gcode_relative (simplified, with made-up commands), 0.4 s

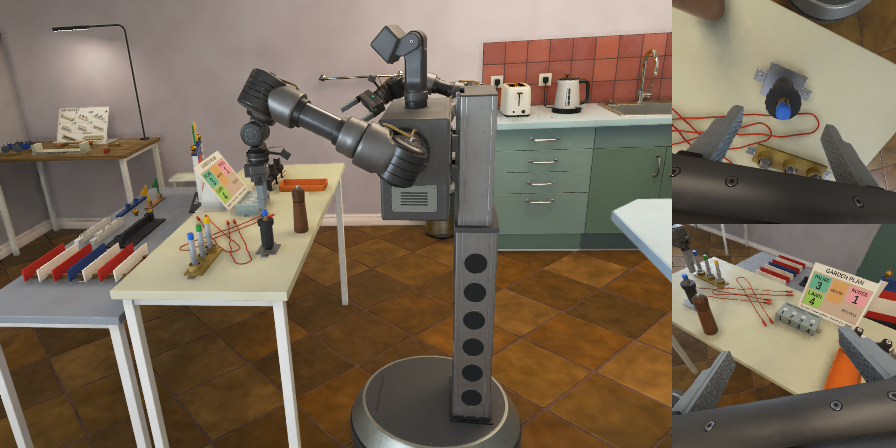R 329 -522 330, 79 44 -42, 58 -74 32, 110. L 520 7 170, 0 0 -100, -24 97 0, 83. Base. Camera -52 1531 682, 21 -91 -35, -98 -20 -6

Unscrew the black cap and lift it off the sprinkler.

T2 G91 G1 X-0.6 Y-2.0 Z-49.5 A0.0 B0.0 C0.0 S63.0
